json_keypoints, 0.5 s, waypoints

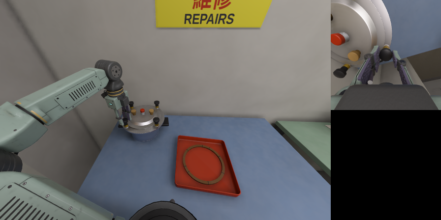R 664 185 182, 0 0 -100, -90 43 0, 32. Base. Camera 242 -4 560, 79 -4 -61, -5 -100 0
{"arm": {"points": [663.9, 184.5, 301.9, 687.4, 173.6, 181.9, 640.6, 195.9, 181.9]}, "base": [0.0, 0.0, 0.000]}

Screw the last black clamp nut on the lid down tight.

{"arm": {"points": [663.7, 185.0, 301.8, 663.3, 164.0, 181.8, 664.3, 206.1, 181.8]}, "base": [-0.1, 0.0, 0.000]}
